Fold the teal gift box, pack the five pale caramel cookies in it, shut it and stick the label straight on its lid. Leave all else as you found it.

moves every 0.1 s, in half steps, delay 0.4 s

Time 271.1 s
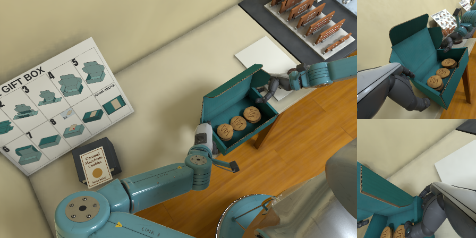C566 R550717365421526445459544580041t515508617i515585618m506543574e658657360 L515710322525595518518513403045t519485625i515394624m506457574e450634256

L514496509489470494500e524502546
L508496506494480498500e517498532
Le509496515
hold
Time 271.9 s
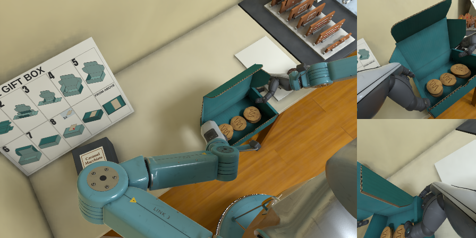C566 R550717365421526445459544580041t515508617i515585618m506543574e658658360 L519708323524596517552502415045t519485625i515394623m506457574e457637270

L483490473499530489500
L474488471501528483500
L467486470503524477500e473500379
L459482471507518472500e483508372
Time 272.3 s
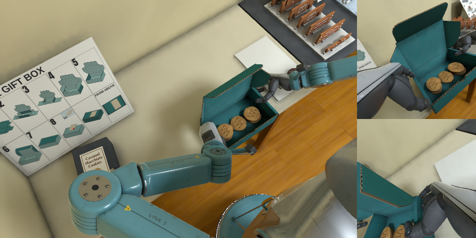C566 R550717365421526445459544580041t515508617i515585618m506543574e658658360 L518707321529595513543499410045t519485625i515394623m506457574e454635266

L454482475509514471500e495502387
L462484487506510477500e500490428
L473488498506506484500e502488466
L480492502503504490500e501482486
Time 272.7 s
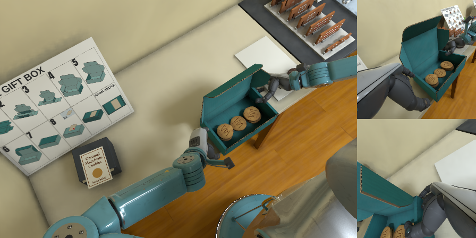C566 R550717365421526445459544580041t515508617i515585618m506543574e658657360 L513704314544589508525496403045t519485625i515393623m506457574e448633245

L482494500502504491500e500480490
L481494498500506490500e501476493
L480492499502506488500e501478498
Rt488505498 L476492504502502491500e501490493
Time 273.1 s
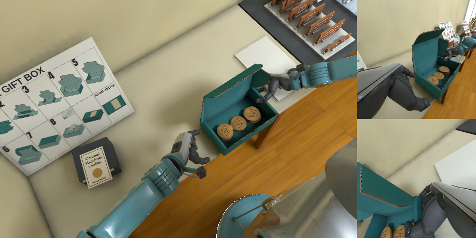C566 R550717365421526445459544580041t515508617i515585618m506543574e658657360 L506701311558581509518498402045t519485625i515393623m506457574e447632228

L476494504504502493500e501512483
L480494502502504491500e502532473
L483490502503504490500e503540468
L489494501
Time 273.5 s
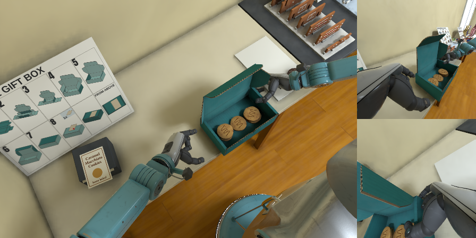C566 R550717365421526445459544580041t515508617i515585618m506543574e658657360 L502698311564576509515499401045t519485625i515393623m506457574e448627226

hold
L500500500
Rt488504499
hold
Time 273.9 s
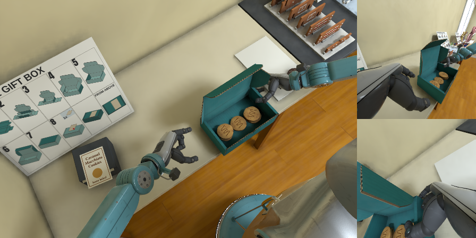C566 R550717365421526445459544580040t515509616i515585618m506543574e658657360 L499697311568572509513500401045t519485625i515393623m506457574e448633221

hold
Lt499504501i501499500m500500505
Lt498512501i503500500m499496523
Rt487504499 Lt497521500i505501501m498473543
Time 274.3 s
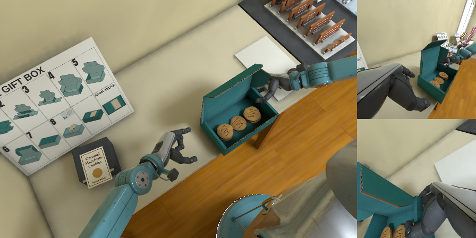C566 R550717365421526445459544580041t515509617i515585618m506543574e658657360 L498696311569572509513500401045t519485625i515393623m506457574e448634220

Lt497522498m498449543
Lt498515497m499443525
Rt488504499 Lm500468507
Li501500500m500483499
hold
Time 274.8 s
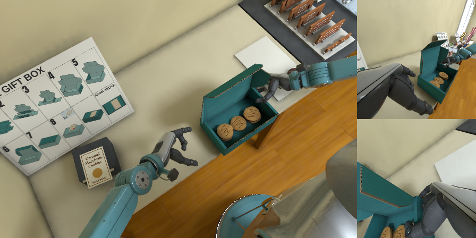C566 R550717365421526445459544580041t515508617i515585618m506543574e658657360 L498696311569572509513500401068t517501626i519393624m505443611e448634220

L499500504t500498501i500503501m500503500
L495498512501498496500t500492501i500508501m500511500
L493496518500496490500t500489501i500512500m500512500
L492496522500496490500t500487501m500511500
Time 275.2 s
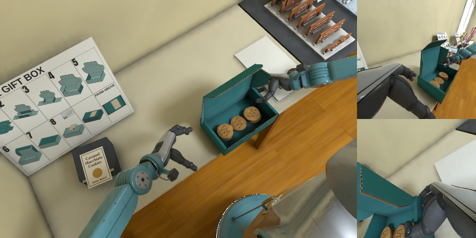C566 R550717365421526445459544580041t515508617i515585618m506543574e658657360 L498696311569572509513500401096t515512623i521395624m504396626e448634220

L491496524500496490500i500505498m500512500
L491496524502496488500i500506499m500512500
L491494524502494488500t499497498i500511500m500512500
L491494524502494488500t499493499i500513500m500512500
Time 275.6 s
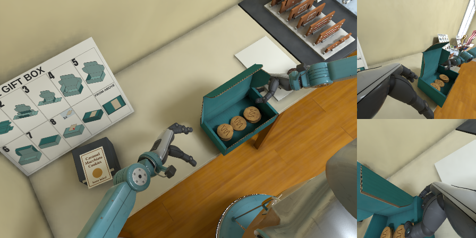C566 R550717365421526445459544580041t515508617i515585618m506543574e658657360 L497696314572569510515500401082t515504624i521407627m504406625e448635221

Rt488505499 L492494525502496488500t500491499i500513500m500505499
L492496525502496488500t500489500i500505500m500504500
L490496525502494488500t500489500i500505500
L491494524502494488500t500498500i500502500m500503500
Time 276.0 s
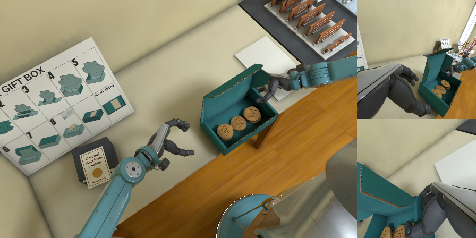C566 R550717365421526445459544580041t515508617i515585618m506543574e658657360 L496694319577562514518499402061t515495625i521417625m504421626e448638223

L492494525500494490500t501493499i500508499m500504499e501520508
L491494526500494490500t500497500i500501500m500501500
L491496524500494487500t500494500i500503500m500501500
L494496523502496488500t500499500i500497500m500498500
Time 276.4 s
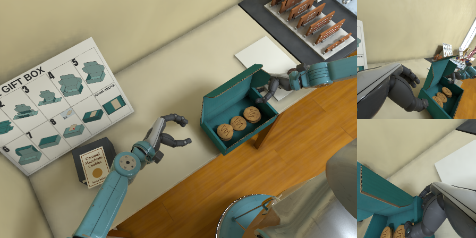C566 R550717365421526445459544580041t515508617i515585618m506543574e658657360 L494692324582555517521499402041t515482624i521426625m504427625e448641226

L495496525500496490500i500498500
L495496525500496490500
L497496523502496491500t500501500e502520510
Rt488506498 L505498519501496493500e504520508
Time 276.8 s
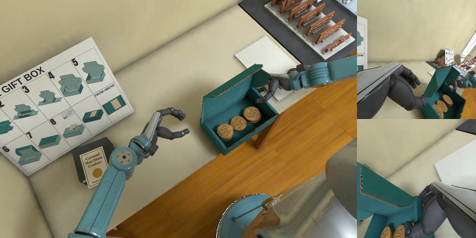C566 R550717365421526445459544580041t515508617i515585618m506543574e658657360 L492691329585548521525497403033t515478624i521430625m504429625e448645228

L509500518e502514510
L512500517e501508511
L511500515
hold
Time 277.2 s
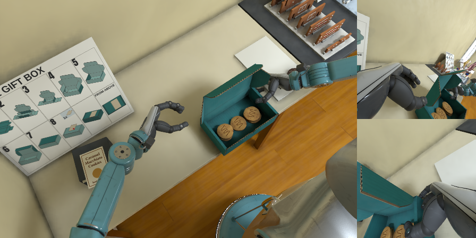C566 R550717365421526445459544580041t515508617i515585618m506543574e658657360 L492690334588542523527497404036t515478624i521428625m504428625e448648231

hold
Rt487504499
L500502503
L503502505
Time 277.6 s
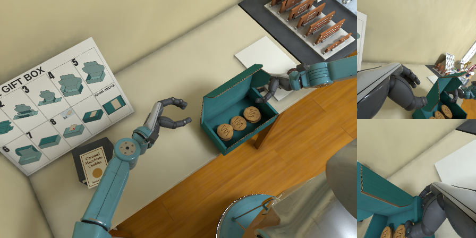C566 R550717365421526445459544580040t515509617i515585618m506543574e658657360 L494689337588541524528496404036t515478624i521428625m504428625e449650234

L517502514498500499500
L532500521e502510523
L541500523e502508525
Rt488505499 L542502519e502504523
L540500512
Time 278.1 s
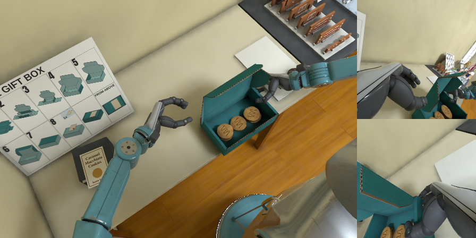C566 R550717365421526445459544580041t515508617i515585618m506543574e658657360 L495689337588541524528496404036t515478624i521428625m504428625e449650234

L541500510498500499500
L539500516
L536502519
L530502520t501500501
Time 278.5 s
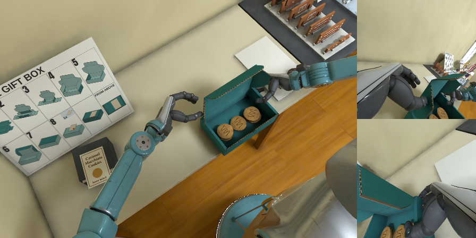C566 R550717365421526445459544580041t515508617i515585618m506543574e658657360 L504689341588541524528496404036t515478624i521428625m504428625e449652239

L523502519
L513502513
L505502507
Lt501498500
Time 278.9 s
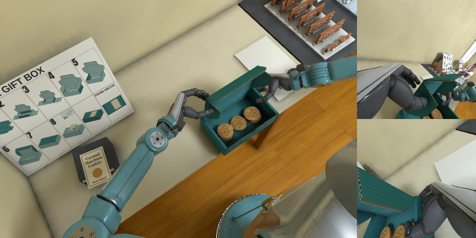C566 R550717365421526445459544580041t515508617i515585618m506543574e658657360 L511689344588541523528495404036t515479624i521428625m504428625e449649245

hold
Lt501497499i500501500m500501500
L500500503t501498499i500504500m500504500
L503500505
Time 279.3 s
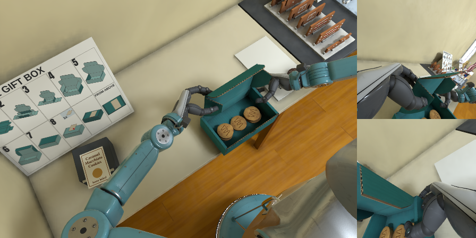C566 R550717365421526445459544580041t515508617i515585618m506543574e658657360 L514689346588541523528495404038t514480625i521428625m504428625e450648249

L504502508t501500500i500504500m500504500
L505502509t501501500i500504500m500504500
L504502508i500504500m500504500
L502502510i500504500m500504500
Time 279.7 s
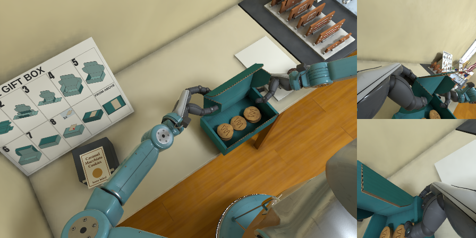C566 R550717365421526445459544580041t515508617i515585618m506543574e658657360 L514689346588541523528495404034t514479624i521430625m504430625e450648249

L502502510i500504500m500504500
L502500510i500504500m500504500
L500500510i500504500m500504500
L498502509i500504500m500504500
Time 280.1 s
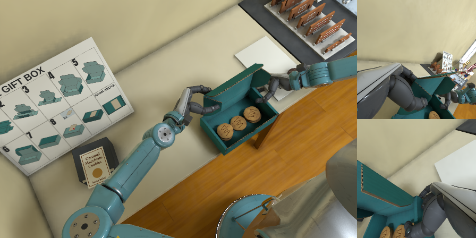C566 R550717365421526445459544580041t515508617i515585618m506543574e658657360 L515689348588541523528495404031t514481624i521435625m504435625e450648251

Li500504500m500504500
Li500505500m500504500
Li500499500m500504500
Lm500504500
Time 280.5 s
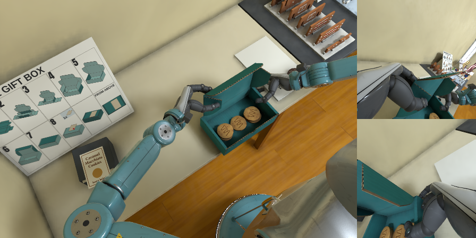C566 R550717365421526445459544580041t515508617i515585618m506543574e658657360 L515689349588541523528495404027t514482624i521440625m504440625e451648252

Lm500505500
Lt501493499i500504499m500501499
Lt501486498i500508498m500502498
Lt502481497i499511497m500503498
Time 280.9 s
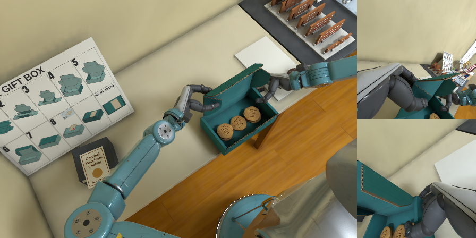C566 R550717365421526445459544580041t515508617i515585618m506543574e658657360 L515689349588541523528495404024t514482624i521442625m504444625e451648253

Li499509497m500505498
Lt501488498i499510497m501507498
Li500510497m501507498
R505508504t488506499 L499500502t501492498i500510497
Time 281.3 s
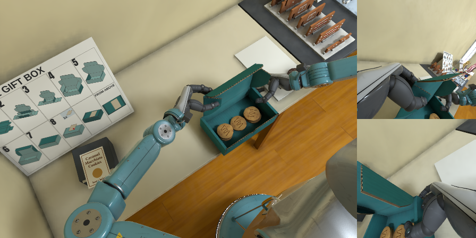C566 R550717365421526445459544580041t515508617i515585618m506543574e658657360 L515689349588541523528495404016t515476624i521445625m504446625e451648253

R506490505 Lt501489498i500510497m500506498
R517478517 Lt501488497m500506498
R542482534t493503499 Lt501487496i499510496
R557484544506494505500t498501499 Lt500485496m500506498
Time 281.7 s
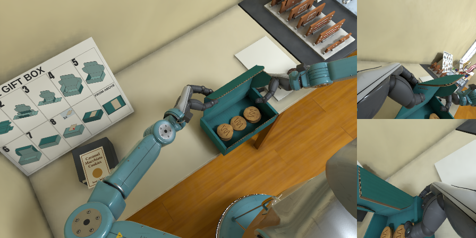C566 R550717365421526445459544580041t515508617i515585618m506543574e658657360 L515689350588541524528495404005t515470623i521450624m505450624e451648253

R560480547512486505500t499500499
R549468538518480507500t503498500
R538464529519476508500t508496501e508470499
R529468521519476508500t508496501e507484498
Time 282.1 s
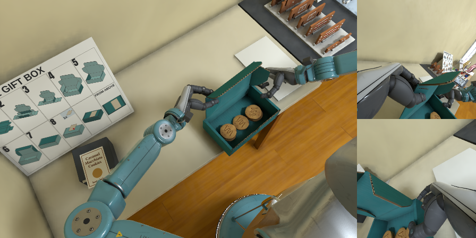C566 R555713370421526445458542580037t507512617i515585618m506543574e660651361 L515690350588541523528495404004t516471624i522451625m505453624e451648253

R521474515515480507500e504490498
R512482510509488505500e504494498
R506492505504494501500
Rt501500500
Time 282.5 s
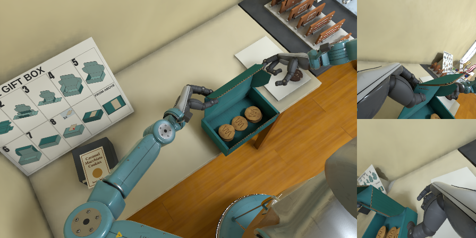C566 R565706377428530437445529578039t511510617i515585618m506543574e662641362 L515689350588541524528495404004t516471624i522451625m504453624e451648253

hold
hold
Ri500501501
Rt500496503i501505504m500501509
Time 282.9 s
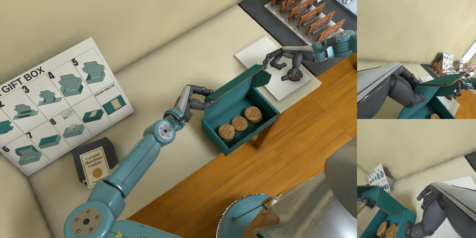C566 R568703379432532434438523575041t514509617i515585618m506543574e662639361 L515689350588541523528495404004t516471624i522451625m504453624e451648253

Rt501489506i503512506m499512532
Rt500483506i505515505m498534546
Rt500486503i505512502m499554537
Rt501492501i503505501m499549518
Rt500495499i501503500m500528503 Lt499484495m500504498
Rm500513500
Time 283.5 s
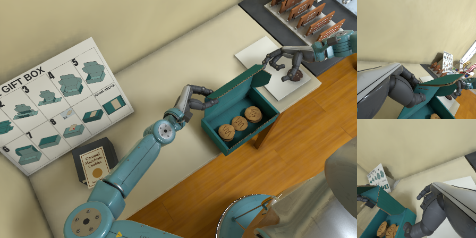C566 R568703379432532434438523575050t516504620i516592622m506544588e662639362 L515689350588541524528495404004t516471624i522451625m504453624e451648253

hold
Rt499506501i500498500m500497500
R499496502502498501500t499512502i500493501m500489500
R496490505504496501500t500516501i500488501m500488500
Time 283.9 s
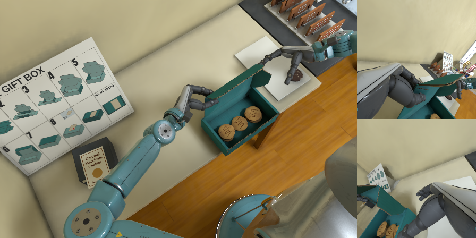C566 R568703379432532434438523575096t516489623i521605624m504601626e662639362 L515689350588541524528495404004t516471624i522451625m504453624e451648253

R496486505504494501500t500513500i500486500m500488500e500502500
R496486505504494501500t500511500i500488500m500488500
R499488504506494502500t500511500i500488500m500488500
R496486505506494502500t500514500i500487500m500488500
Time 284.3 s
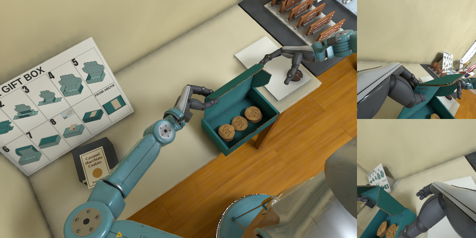C566 R568703379433532433437523574093t515494624i521602625m504600625e662639362 L515689350588541524528495404004t515471624i522451625m503453624e451648253

R496486505505494504500t500512500i500488500m500488500
R495484506506492502500t500501500i500499500m500499500
R495484506506492502500t500506499i500497499m500498499
R496484505506492502500t500502500i500497500m500497500
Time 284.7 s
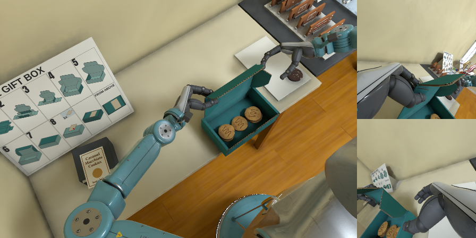C566 R567700380435534432434519572060t515510625i521585625m504584625e662639362 L515689350588541524528495404004t515471624i522451625m503453624e451648253

R496482505506492502500t500502500m500497500
R495482506506492502500i500500501m500499500
R493484505506494502500t500502500i500499500m500499500
R495484503506494502500t500508499i500495499m500497499
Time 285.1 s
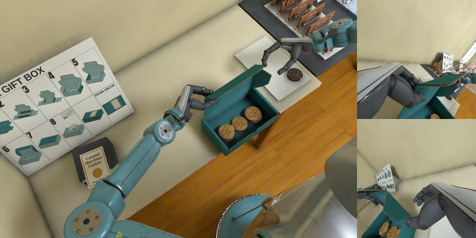C566 R566697381438536430430515569043t515519624i521577625m504577625e661637363 L515689350588541523528495404004t515471624i522451625m503453624e451648253

R496484505506492502500t499500500i500498500m500499500
R495486503506492502500t500498500 Lt498484495i498510496m501504498
R492490501
R490492500503496503500
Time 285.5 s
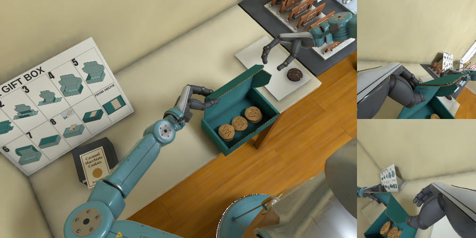C566 R566693382442538428426511566038t515521624i521574626m504574625e659636363 L515689350588541524528495404004t515471624i522451625m503453624e451648253

R490494497
R491496495
R489498494
R488498495502498501500
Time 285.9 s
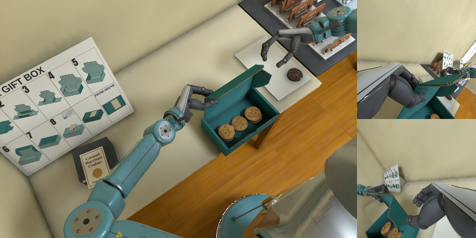C566 R564690382445540427422507563035t515522624i521572626m504572625e658635364 L515689350588541524528495404004t515471624i522451625m504453624e451648253

hold
hold
hold
R483500483
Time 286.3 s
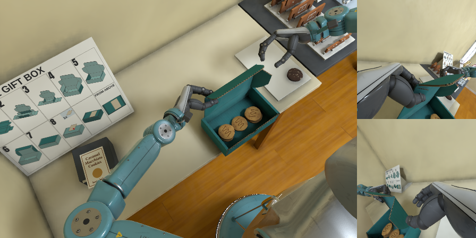C566 R562689381445540427422506562036t515522624i521572626m504573625e656635365 L515689350588541524528495404004t515471624i522452625m504453624e451648253

R464500468
R459500461500498500500
R462500461
R466498462
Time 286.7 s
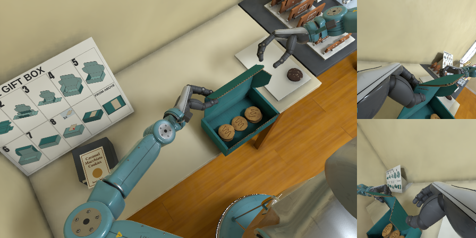C566 R561689381446541426421505561036t515522624i521572626m504573625e656635365 L515689350588541524528495404004t515471624i522452625m504453624e451648253

R468498466
R469500472
R469500477
R479500488
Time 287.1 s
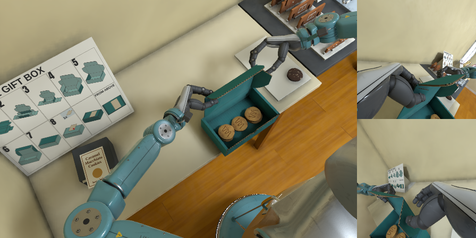C566 R554689375446541426420505560036t515522624i521572626m504573625e653635366 L515689350588541524528495404004t515471624i522452625m504453625e451648253

hold
R498500499500500500500t502503500
hold
Rt502501500i500496500m500497500
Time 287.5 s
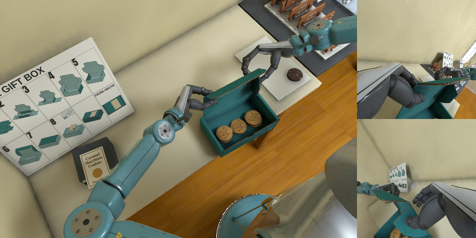C566 R547689368446541426420505560038t514520624i521572626m504573625e651635367 L515689350588541523528495404003t514471624i522452625m504453625e451648253

R496500499t501500500i500494500m500495500
R493500499i501494500
R493502499i501494500m500495500
R492502501i500494500m500495500
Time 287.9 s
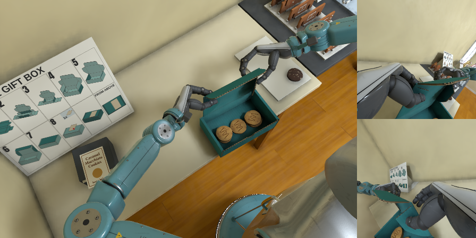C566 R546689367447541426420505560038t514520624i521572626m504572625e650635367 L515689350588541523528495404003t514471624i522452625m504453625e451648253

R490500500t501501500i500494500m500495500
R490500502t501502500i500494500m500495500
R490500502i500494500m500495500
R492500504i500493500m500495500
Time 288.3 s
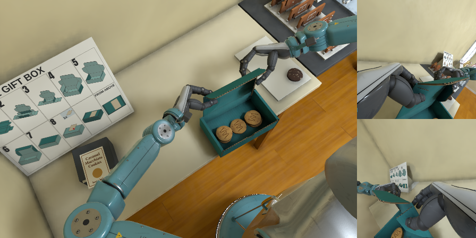C566 R545689367447541426420505560033t514517624i521564626m504566625e649636367 L515689350588541523528495404003t514471624i522452625m504453625e451648253

R493500502i500493500m500495500
R495500503m500495500
R495500503m500495500
R496500505m500495500 Lt500484495i498511495m501504498
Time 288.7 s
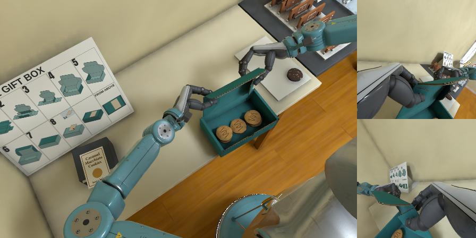C566 R543689367447541426420505560027t514516625i521557626m504560625e648636368 L515689350588541524528495404003t514471624i522452625m504453625e451648253

Rt501507500i500496499m500500499
R497500503t502512499i499493498m500500499
Rt502518497i499490496m500499498
Rt502518496i499490496m500497498 Lm500503499
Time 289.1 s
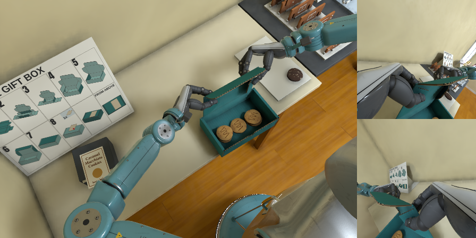C566 R542689367447541426420505560021t514516625i521551626m504554625e647636368 L515689350588541524528495404004t514471624i522452625m504453625e451648253

hold
Rt501515496i498492496m500495499
Rt501514497m500496500
hold
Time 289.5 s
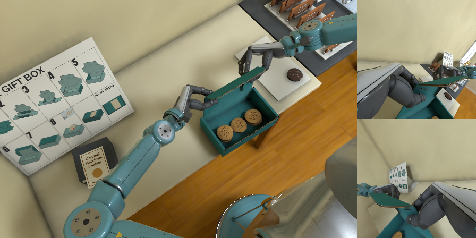C566 R542689368447541426420505560009t515525624i521544624m504552624e646636368 L515689350588541524528495404004t515471624i523452625m505453625e451648253

Rt503514497i501490495m500498500
hold
R499500502
R498500506 L499498504
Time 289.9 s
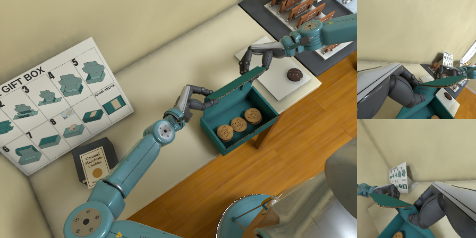C566 R542689368446541426420505560005t513527624i518545624m504547623e646636368 L515689350588541524528495404004t515471624i523452625m505453625e451648253

R493498512 L494498511
R488498518t501514497 L489498520
R482500524 L485498524
R480500528 L481498529
R479500532 L479498532
R479500532 L479500535
